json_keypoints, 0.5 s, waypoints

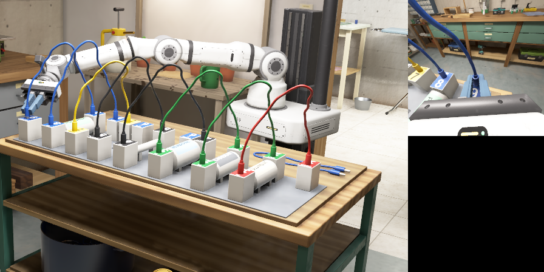R 897 -286 970, 79 44 -43, 49 -87 1, 13. Base. Camera 1876 1263 1424, -73 -63 -28, -66 75 6
{"arm": {"points": [803.0, -338.9, 1021.8, 889.2, -271.7, 969.5, 905.5, -300.8, 969.8]}, "base": [0.0, 0.0, 0.000]}

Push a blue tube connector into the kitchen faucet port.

{"arm": {"points": [806.1, -337.7, 996.4, 892.2, -277.6, 937.3, 902.0, -295.1, 937.3]}, "base": [-0.2, 0.0, 0.000]}
